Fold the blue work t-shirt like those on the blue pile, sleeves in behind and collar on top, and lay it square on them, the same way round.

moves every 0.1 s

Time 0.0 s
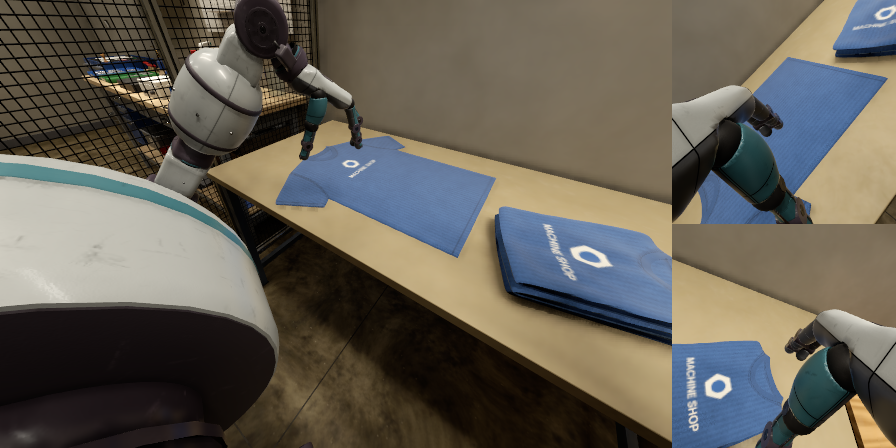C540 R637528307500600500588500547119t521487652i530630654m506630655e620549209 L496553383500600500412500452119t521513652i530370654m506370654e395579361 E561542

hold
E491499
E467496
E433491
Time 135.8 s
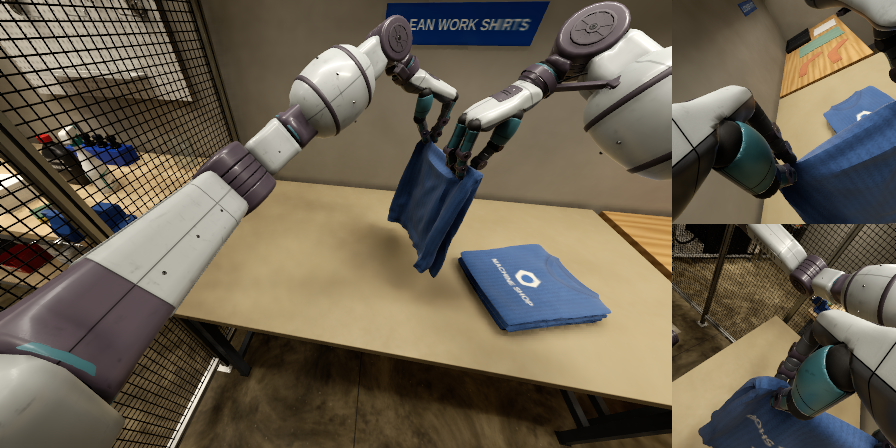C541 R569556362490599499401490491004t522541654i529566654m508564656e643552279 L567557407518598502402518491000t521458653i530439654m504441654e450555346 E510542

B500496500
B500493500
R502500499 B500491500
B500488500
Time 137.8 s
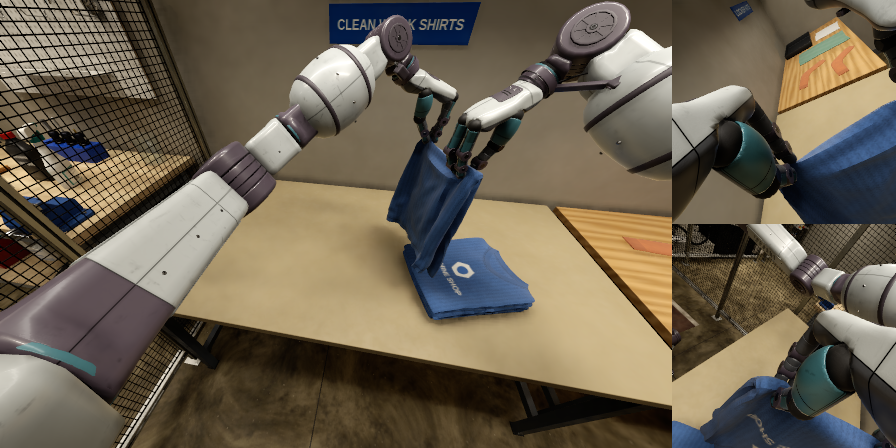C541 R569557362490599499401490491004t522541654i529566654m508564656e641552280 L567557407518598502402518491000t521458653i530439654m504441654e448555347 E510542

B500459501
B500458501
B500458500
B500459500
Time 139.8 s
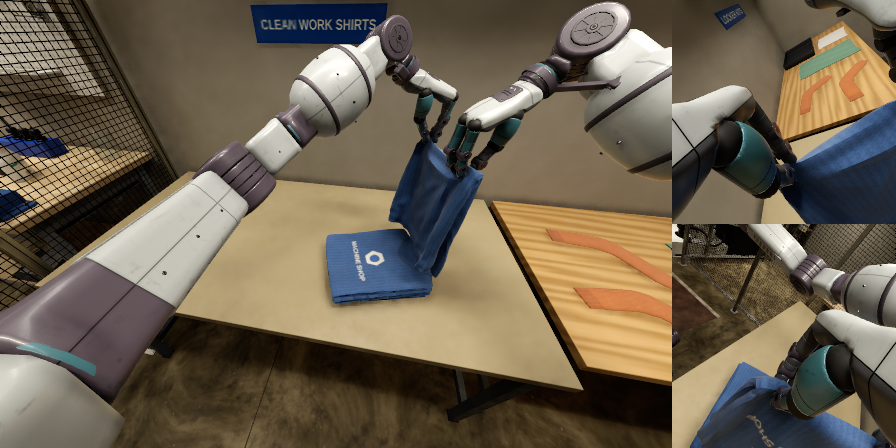C541 R569557362490599499401489491004t522541654i529566654m508564656e643552279 L567557407518598502402518491000t521458653i530439654m504441654e450555346 E510542

B500482500
B500485500
B500487500
B500490500
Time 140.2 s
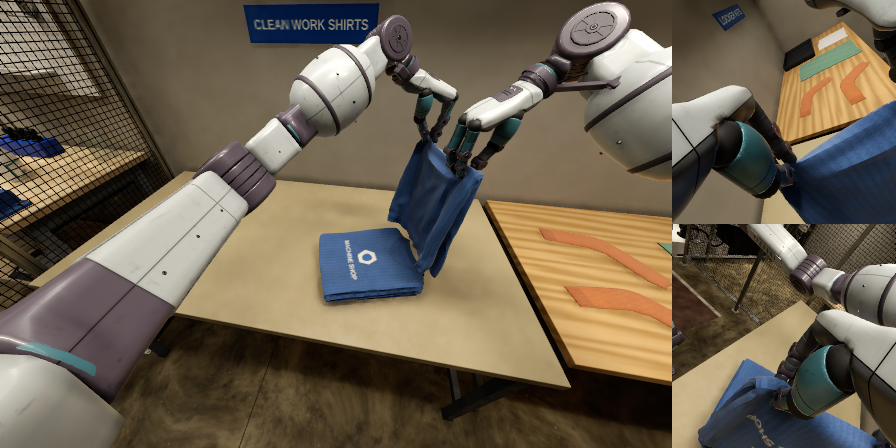C541 R569557362490599499401489491004t522541654i529566654m508564656e642552279 L567557407518598502402518491000t521458653i530439654m504441654e449555347 E510542

B500493500
B500496500
hold
hold
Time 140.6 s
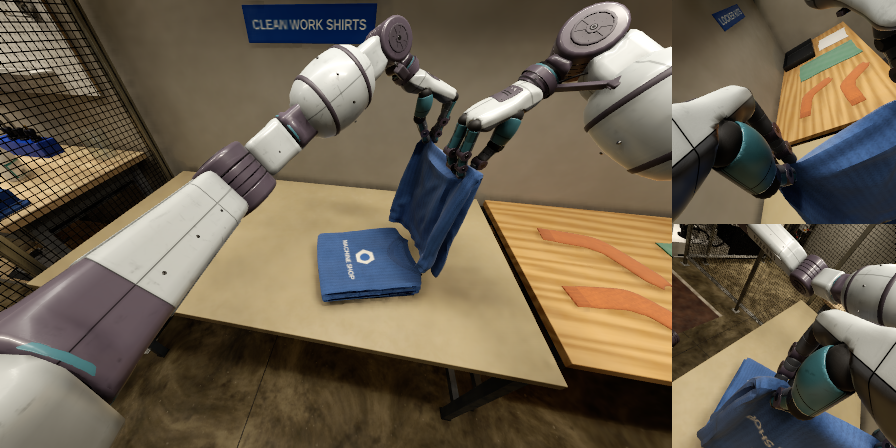C541 R569557362490599499401489491004t522541654i529566654m508564656e643552279 L567557407518598502402518491000t521458653i530439654m504441654e450555346 E510542

hold
hold
hold
hold
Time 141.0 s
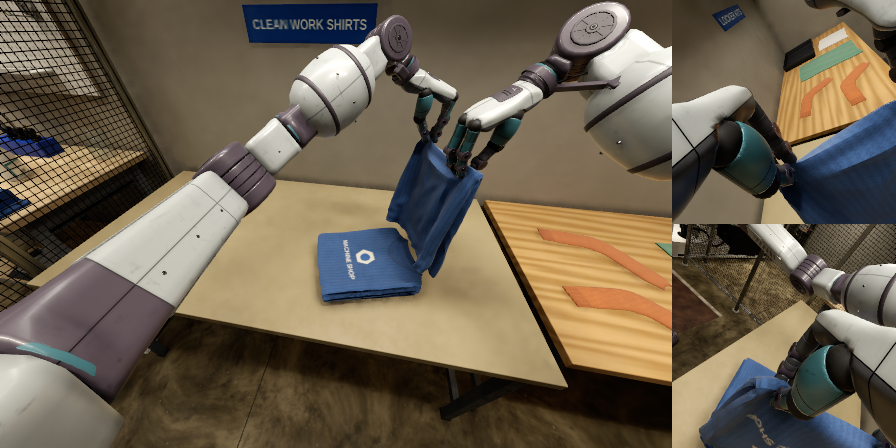C541 R569557362490599499401490491004t522541654i529566654m508564656e643552279 L567557407518598502402518491000t521458653i530439654m504441654e450555346 E510542

hold
E494502
E476510
E452519
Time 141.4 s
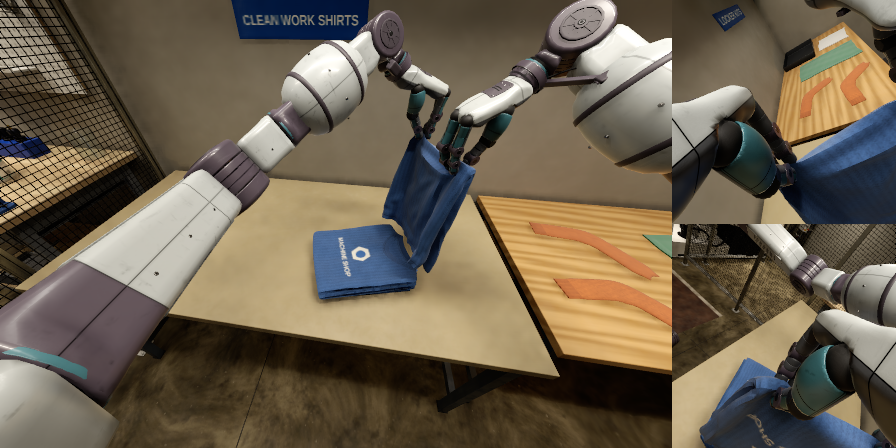C542 R563556366490599498402490486004t522541654i529566654m508564656e641551286 L558556411518598503403518486000t521458653i530439654m504441654e444555344 E507543

E439525
E447521
hold
hold
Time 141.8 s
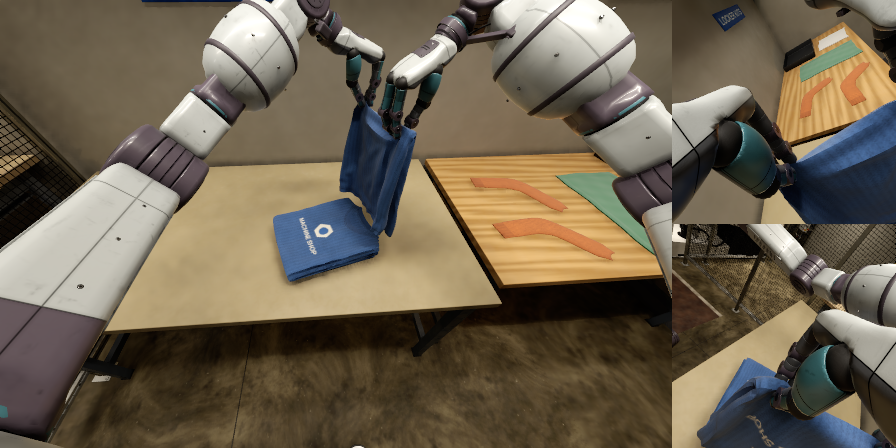C547 R534555377490599496407490466004t522541654i529566654m508564656e626550316 L520555421517598506408518466000t521458653i530439655m504441654e422553332 E496548

hold
hold
hold
hold
hold
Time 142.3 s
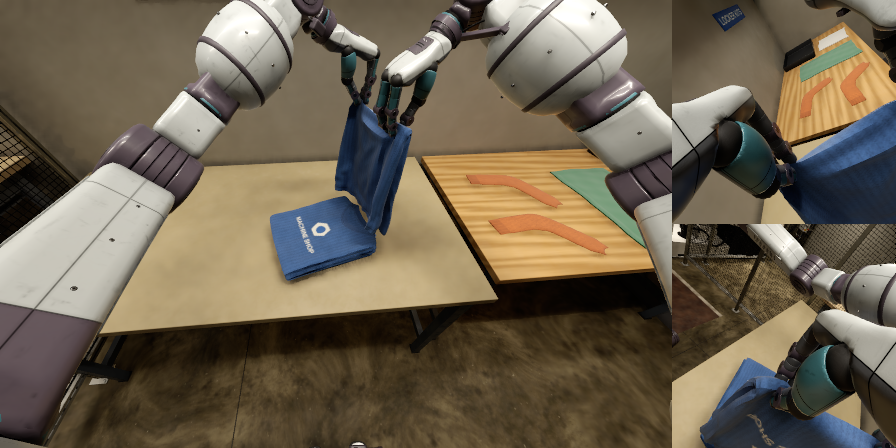C547 R532555378490599496407490465004t522541654i529566654m508564656e626550317 L518555421517598506408518466000t521458653i530439654m504441654e421553332 E495548

hold
hold
hold
hold
hold
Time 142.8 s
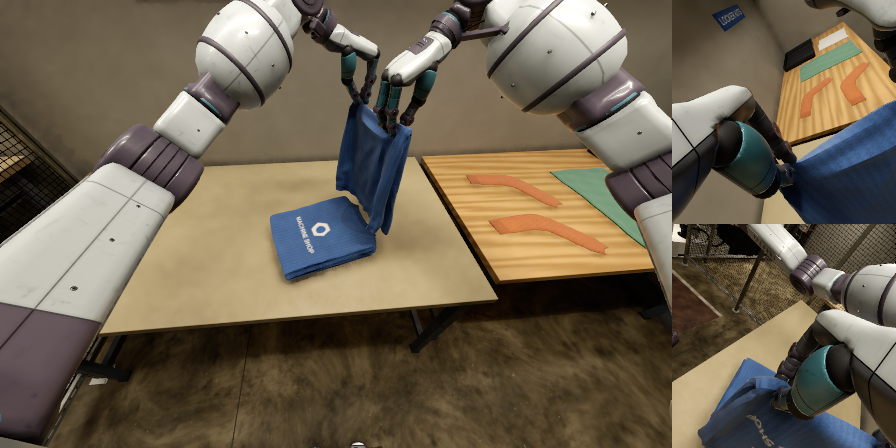C547 R532555378490599496407490465004t522541654i529566654m508564656e626550317 L518555421517598506408518466000t521458653i530439654m504441654e421553332 E495548

R501500500 L501500500
R502500501 L502500501
R505500502 L505500503
R507500504 L507499504
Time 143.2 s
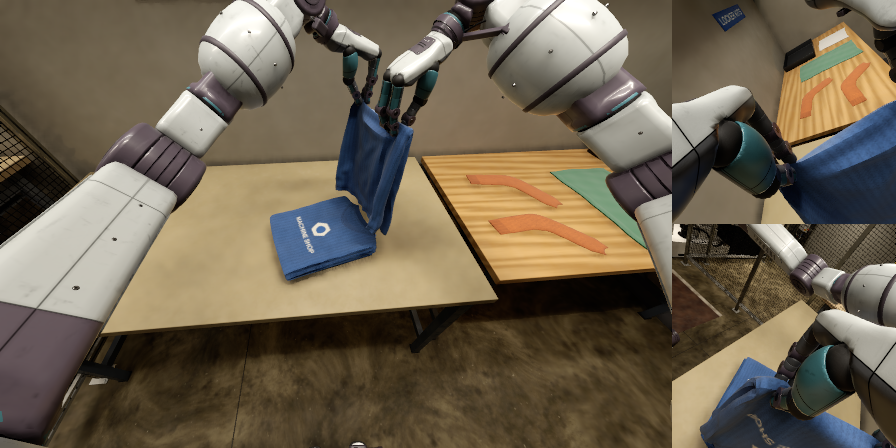C547 R534555378490599496407490465004t522541654i529566654m508564656e626550317 L520555422517598506408518466000t521458653i530439654m504441654e423553332 E495548

R509500505 L510500505
R511500505 L511500506
R512499506501500499500 L513500506501500499500
R512499507 L513499507
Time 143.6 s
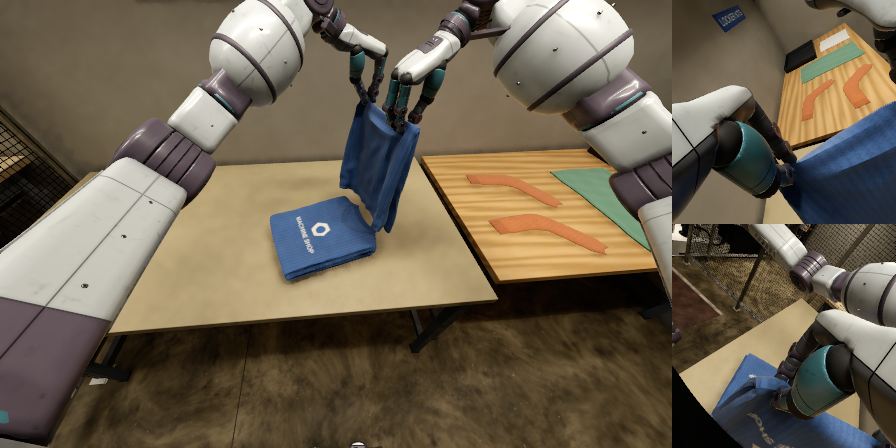C547 R538555381491600497407490465004t522541654i529566654m508564656e626549316 L525555424518598507408519466000t521458653i530439654m504441654e427551333 E495548

R512500507 L512500507
R512500506500500499500 L512500507
R511500506 L511501506
R508500505501500498500 L509501505501500499500
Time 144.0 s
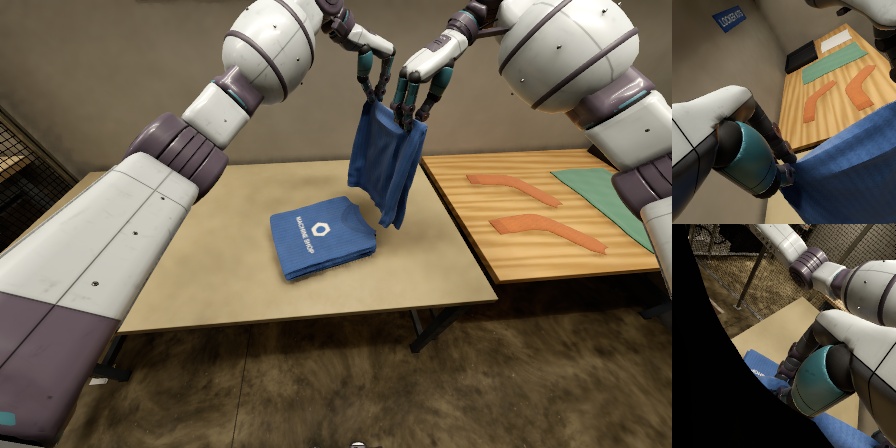C547 R543555383491600497407491465004t522541654i529566654m508564656e627549316 L530555427518598507408519466000t521458653i530439654m504441654e433550334 E495548

R506501504 L506500504
R504500502 L503501502
R501500501500500499500 L502501501501500499500
R499502499 L500503500
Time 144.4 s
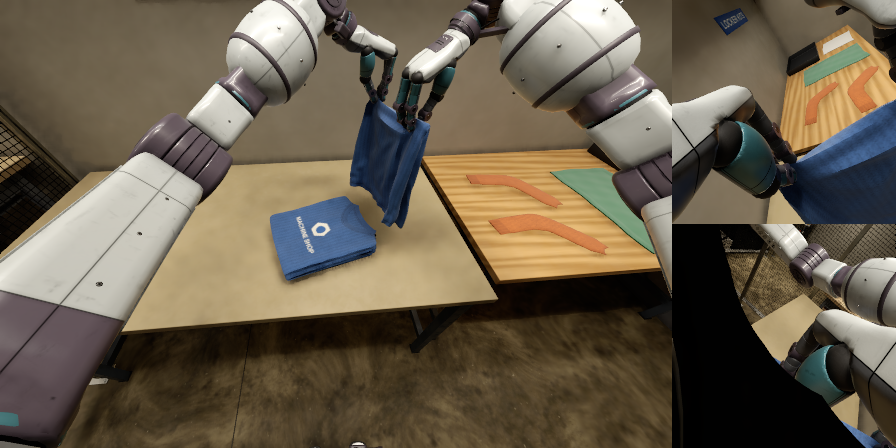C547 R544555384493600497407493465004t522541654i529566654m508564656e627549316 L531556428519598508408521466000t521458653i530439655m504441654e435550334 E495548

R496505498501500498500 L496505499500500499500
R494507497 L493507497500500498500
R491509496e501501499 L490510496
R489512496500500499500 L488511496501500499500
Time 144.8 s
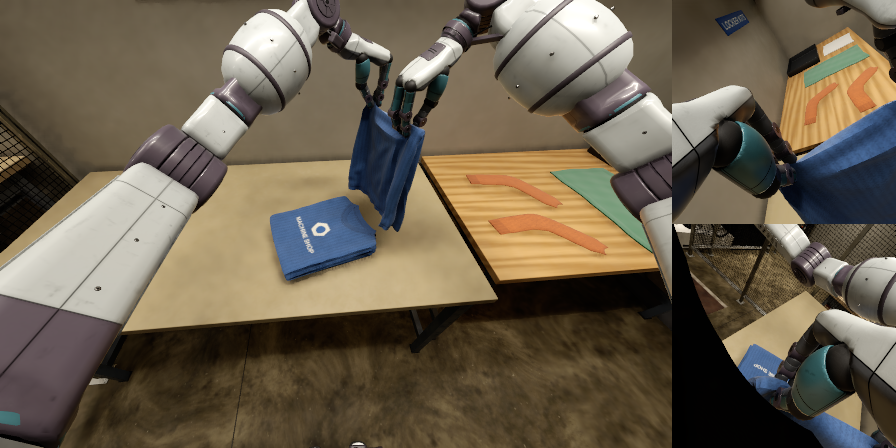C547 R542559383495600498406495465004t522541654i529566654m508564656e627549316 L528559426521597508409523466000t521458653i530439655m504441654e431554333 E495548

R488512496501500498500 L487512496501500499500
R487513495 L486512495500500498500
R486512494501500499500 L485513495500500498500
R485512494501500498500 L485511494
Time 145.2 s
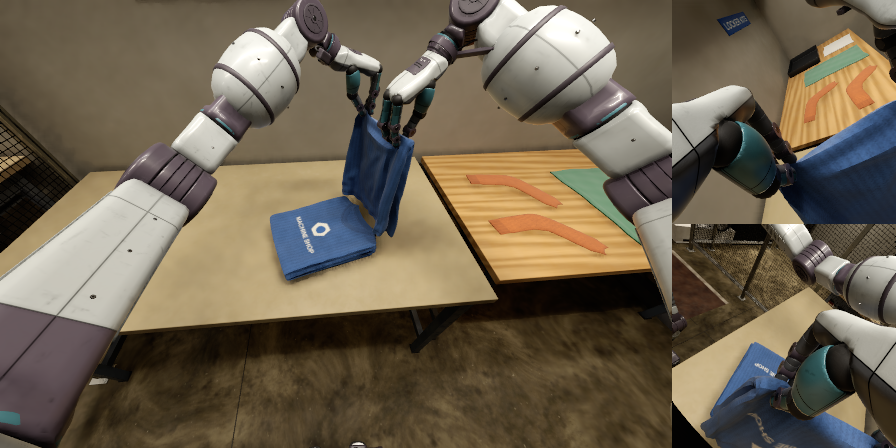C547 R536564381497600499406497465004t522541654i529566654m508564656e626551316 L522564424523597509409525466000t521458653i530439655m504441654e425560331 E495548

R483511493501500497500 L483511493501500498500e479513493
R481511492 L481511493
R479512492501500498500 L478513493500500498500
R479513492501500498500 L478514492500500498500
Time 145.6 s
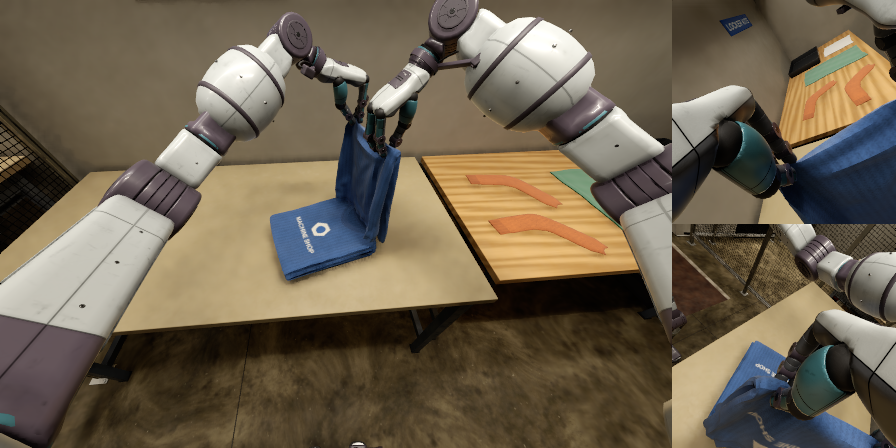C547 R528569378501600501406501465004t522541654i529566654m508564656e624553318 L514569422526596510410528466000t521458653i530439655m504441654e416566328 E495548

R479514492501500498500e494502504 L479514492
R480514492501500497500 L479514492500500498500
R480514491501500497500 L479514492501500498500
R479516491501500496500 L479516492501500498500
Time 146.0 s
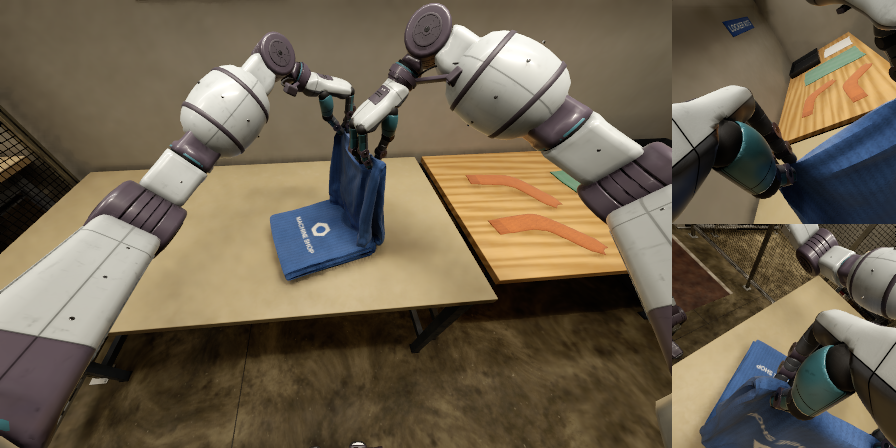C547 R520576375505600502406506465004t522541654i529566654m508564655e621555320 L506575418528595511411530467000t521458653i530439655m504441654e407574323 E495548

R479516492502500496500 L479516492501500498500
R479516492502500496500 L479517493500500498500
R480518491502500496500 L478519493500500498500
R480518492502500496500 L479518492500501497500
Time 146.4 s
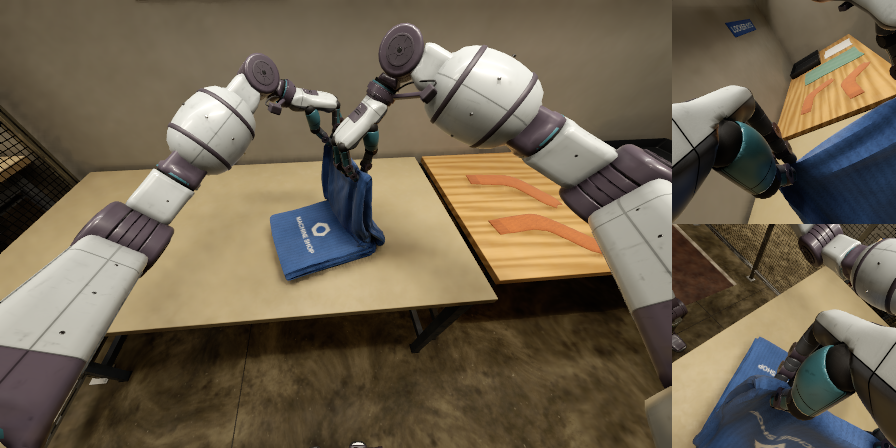C547 R512582372511599504407512466003t522541654i529565654m508564655e616557323 L498582415531594512412533467000t521458653i530439655m504441654e400581317 E495548

R480517492502500496500 L480517492
R482515493501500496500e489500507 L482516493501500498500e484511487
R485513494501500497500 L484513495
R487511495501500497500m499487493 L487512495500500499500
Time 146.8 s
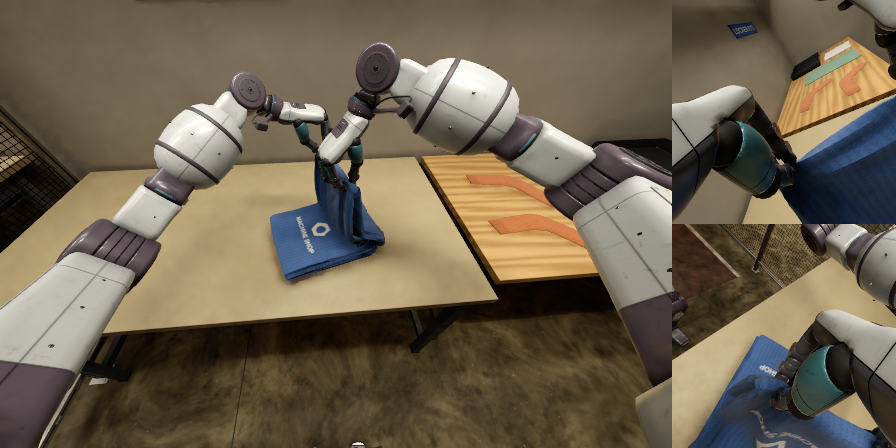C547 R505588370517598506408518466003t522541654i529565654m508564655e612558325 L490588413534593513413536467000t521458653i530439655m504441654e393586311 E495548

R490510495501500498500 L490509496500500499500
R492508497 L492508497
R495505498501500499500 L495505498500500499500
R497503499 L497503499
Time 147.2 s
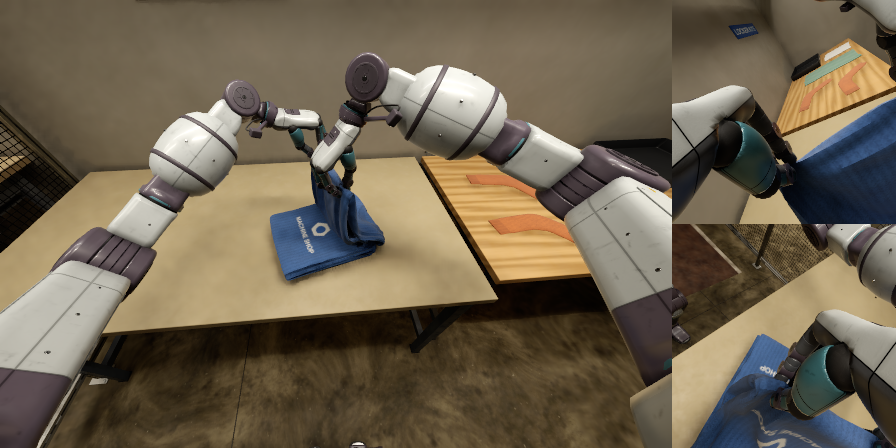C547 R501592368519598507408521466003t522541654i529565654m507564655e609559327 L487591411535593513413538467000t521458653i530439655m504441654e390589308 E495548

R499501499
hold
L500500500
hold
hold
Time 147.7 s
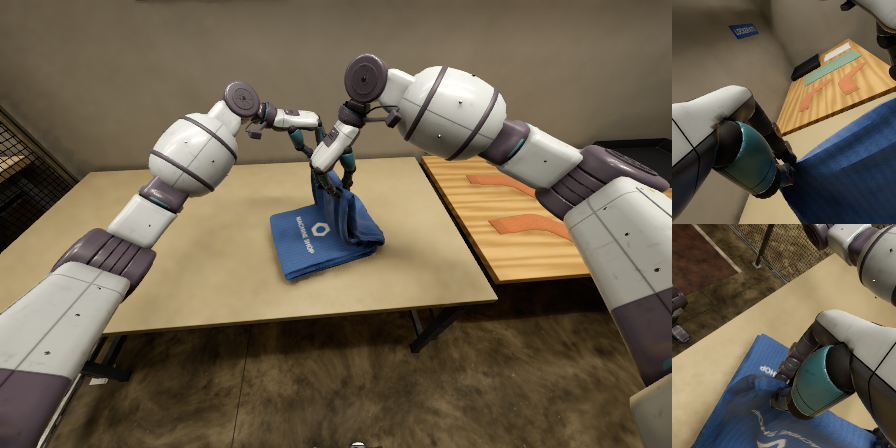C547 R501592368519598507408521466003t522541654i529565654m507564655e609559327 L486592411535593513413537467000t521458653i530439655m504441654e390589308 E495548

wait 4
R499500499 L499500500
R498501499 L498501499
R496503499500500499500 L496503499
R494505498500500498500 L494505498501500499500
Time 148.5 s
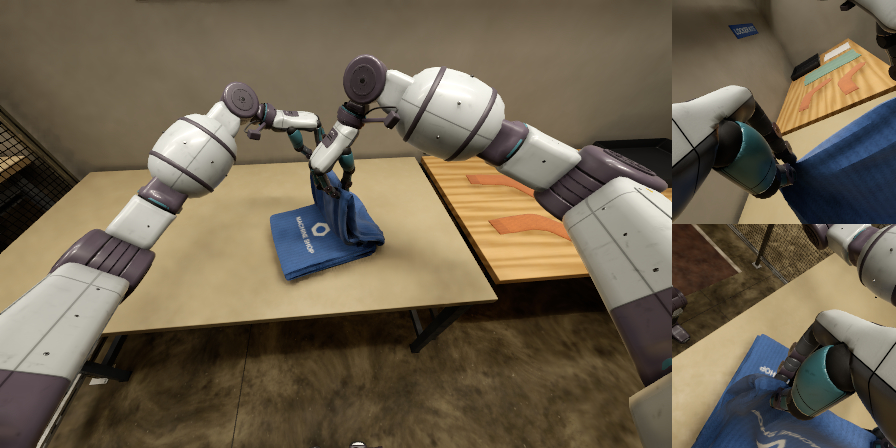C547 R500593368520598507408521466003t522541654i529565654m507564655e608559327 L485593411535593513413537467000t521458653i530439655m504441654e390590307 E495548

R492507497501499498500 L492506497
R490508496501499498500 L491508497501500498500
R489509495501500497500 L489508496
R487511495501500497500 L487512495500500498500
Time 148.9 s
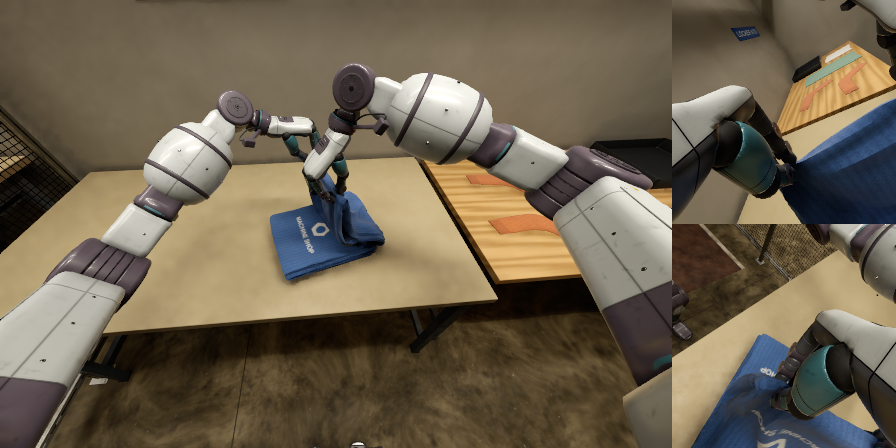C547 R496596367523597508409525466003t522541654i529565654m507563655e604560329 L482596409537592514414540468000t521458653i530439655m504441654e387593304 E495548

R485513494501500497500 L484513495501500498500
R483516493501500496500 L483515494501501497500
R483516493502500496500 L483515494501500497500
R483516494502500496500e485500506 L483516494501500497500
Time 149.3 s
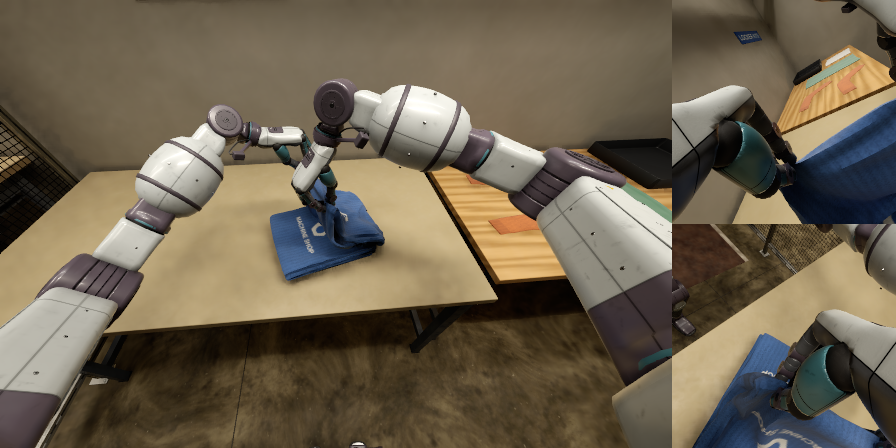C547 R490602364528595510411530467003t522541654i529565654m507563655e598562331 L475601407541590515416543469000t521458653i530439655m504441654e384598298 E495548

R484516493502500496500 L483516494501500498500
R484516494502500496500 L483516494501500498500
R484517493501500496500 L484517494501500497500
R484517494501500496500 L484518494501500497500
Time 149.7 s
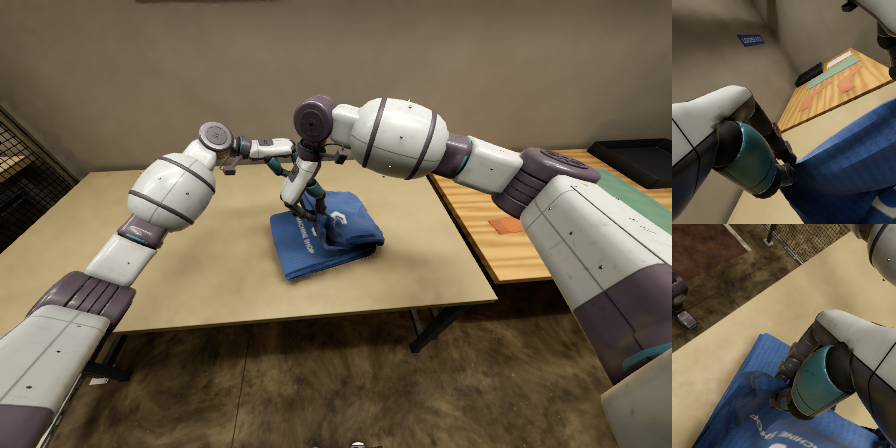C547 R483610362534593512413536467003t522541654i529565654m507563655e591563334 L468609405544588517417547469000t521458653i530439655m504441654e380602292 E495548

R484517494502500496500 L484517494501500497500e491508486
R484517494502500496500 L484516494501500498500
R484517493502499496500 L484517494501500497500
R484517493502499496500 L484517495501500497500
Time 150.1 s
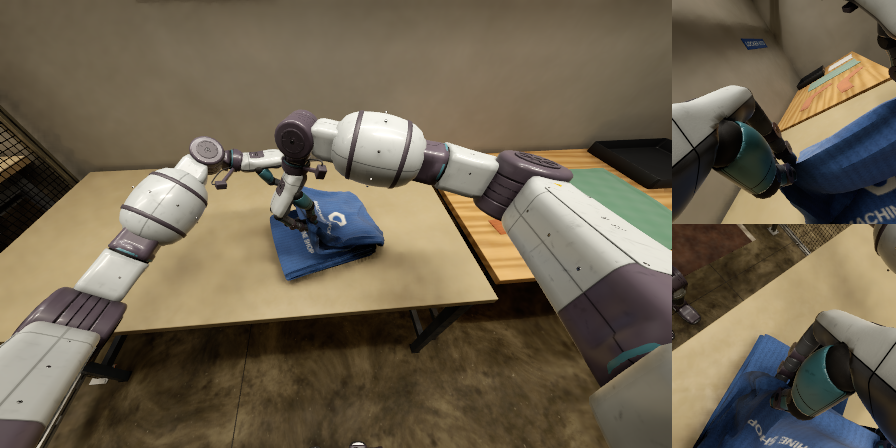C547 R477617360539591514415542468003t522541654i529565654m507563655e584565336 L462615402547586518419551470000t521458653i530439655m504441654e377606286 E495548

R485518494502500495500 L485518494501500497500i498523489
R485518494502500495500 L485518495501500497500
R485518494502500496500 L485518495501500496500
R485519493502500496500 L485518494502500496500
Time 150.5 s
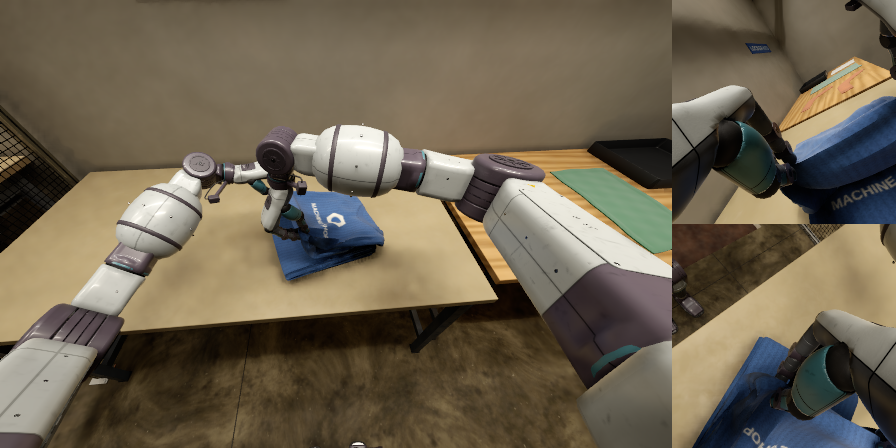C547 R471624357545588517418548469003t522541654i529565654m507563655e575568337 L456623400552583519422555471000t522458653i530439655m504441654e376611280 E495548

R485519494502500495500e479502503 L486519494502500497500
R485518494502500495500 L486519495501500497500
R485517495502500495500 L485517495501500497500
R486519494502500496500 L485518494501500497500
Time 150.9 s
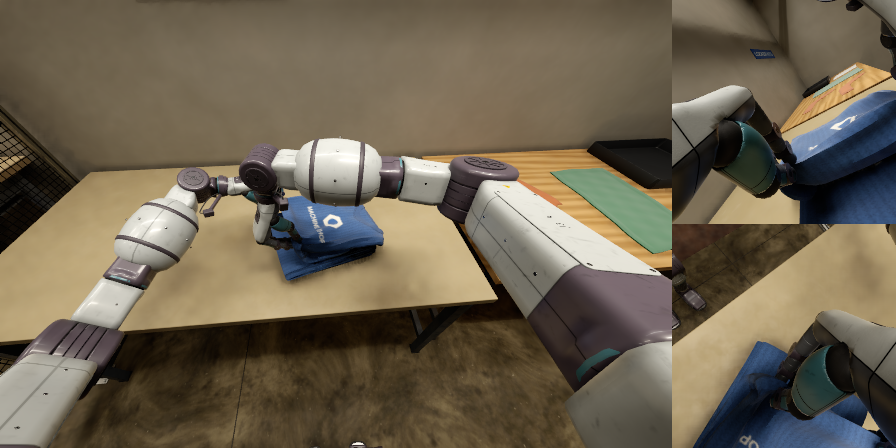C547 R465632355552583518422555470003t522540654i529565654m507563655e566569338 L450630398556580521425560472000t522458653i530439655m504441654e376615274 E495548

R486516494502500497500 L486517495501500497500
R488514495502500497500 L488515496
R490512496501500497500 L490512496501500498500
R491511496501500498500 L491510497
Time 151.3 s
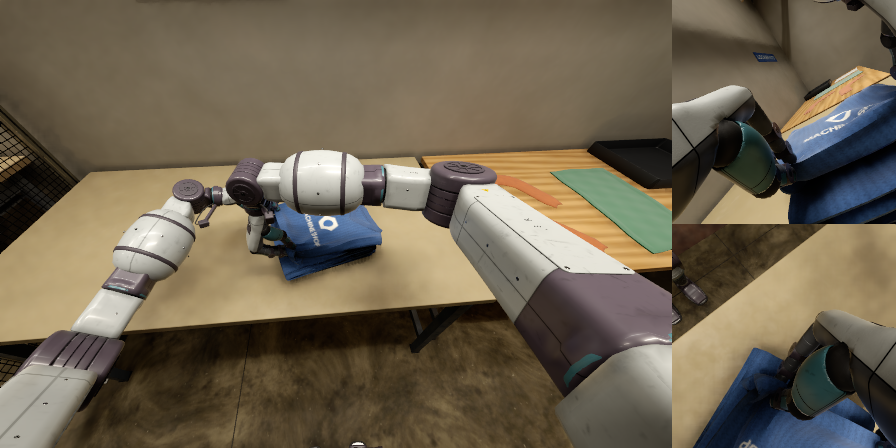C547 R460638353556580520425560472003t522540654i529565654m507563655e558572338 L444636396559578522427563473000t522458653i530439655m504441654e377618271 E495548

R492509496501499498500 L493509497500500499500
R495506498 L495506498500500499500
R496504499 L496505499
R498503499
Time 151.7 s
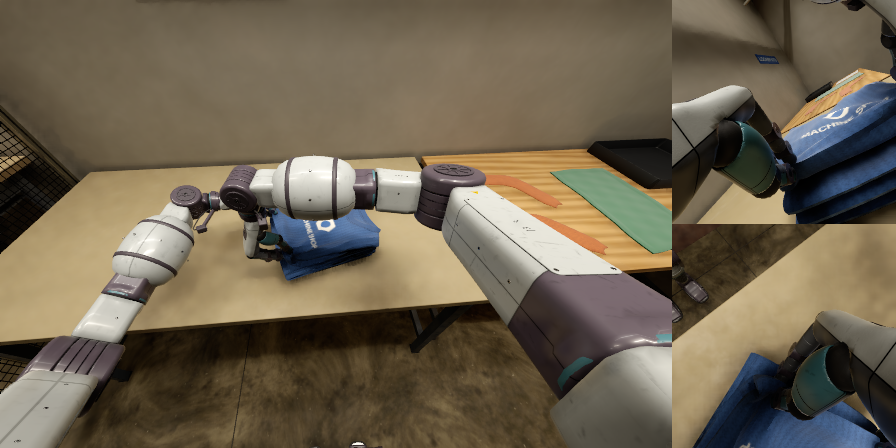C547 R457641352557579521426561472003t522540654i529565654m507563655e554573338 L442640395560577522428564473000t522458653i530439655m504441654e377619269 E495548

L499501500
hold
hold
R500500500500500499500
hold
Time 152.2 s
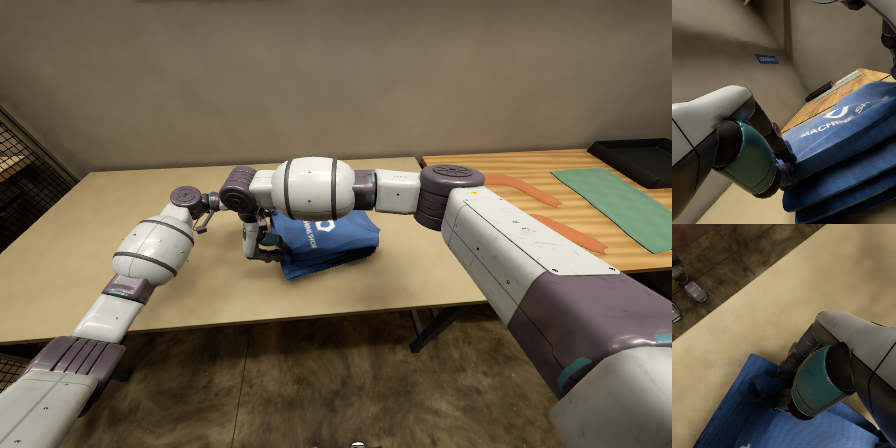C547 R457641352557579521426561472003t522540654i529565654m507563655e554573338 L442640395560577522428564473000t522458653i530439655m504441654e377619269 E495548

hold
hold
R499501499 L499500500
L498501499501500499500
R498503499501501499500 L497503498e498500498
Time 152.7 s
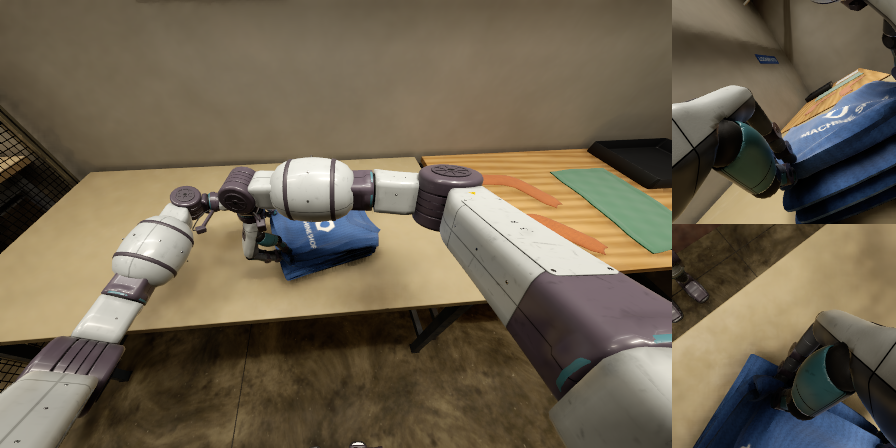C547 R457642352558579521426562472003t522540654i529565654m507563655e553573338 L442640395560576523428564473000t522457653i530439655m504441654e377620269 E495548

R497504499 L496504498e498500498
R496505498 L495504499500500499500e499501499
R496505498501500499500 L496505498501501498500e501502498
R496505498 L496505498
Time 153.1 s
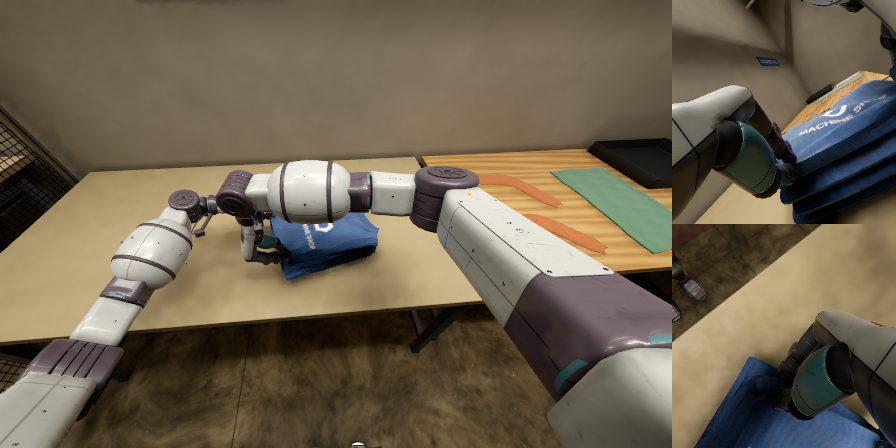C547 R456643351559578522427563473003t522540654i529565654m507563655e552574338 L440642394562575523429566474000t522457653i530439655m504441654e377620268 E495548

R496503498501500499500 L495504499500500499500
R497504498 L496504499500500499500
R498503499500500499500 L498503499
hold
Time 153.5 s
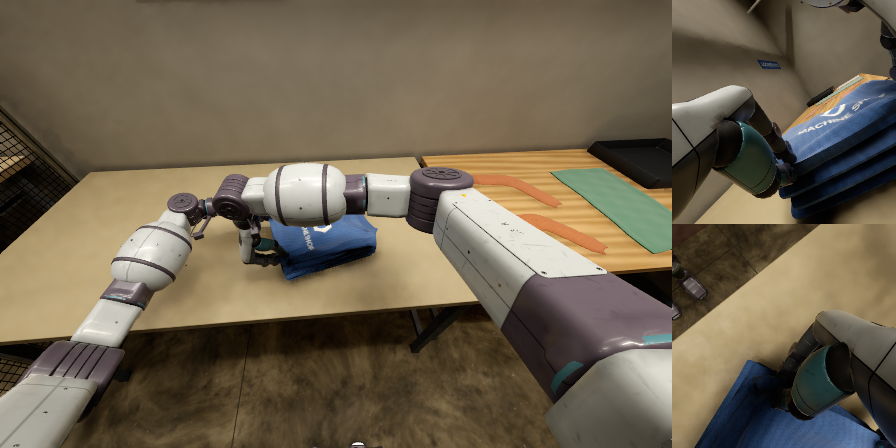C547 R454645351560577522428564474003t522540654i529565654m507563655e549575338 L439643393563574523430567475000t522457653i530439655m504441654e377621268 E495548

hold
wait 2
Lt504467487i498522489
Rt502529489i500488494m499495496 Lt503476491i499513494m502502497
Rt500508496i500505499m499510499 Lt501496497i499494499m500487500
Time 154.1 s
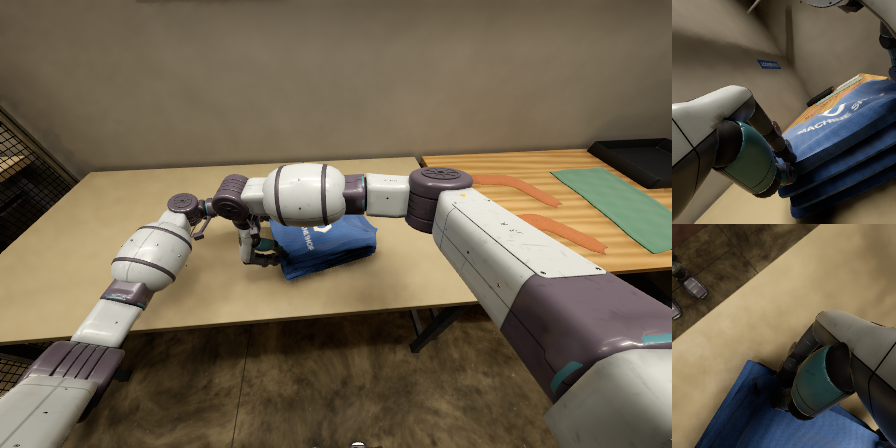C547 R454645351560577522428564474004t522541654i530566654m506564654e549574338 L439643393563574523430567475000t522456653i531437655m505439654e377621268 E495548

Rt499491499i500517501m499515500 Lt500511500i499481501m500478501
Rt500487499i500519500m500520500 Lt499515501i499477499m501483500
Rt500486500i500519500m500518500 Lt499516502i500480500m501484501
Rt500494500i500514500m500509500 Lt500507501i500492500m501492501
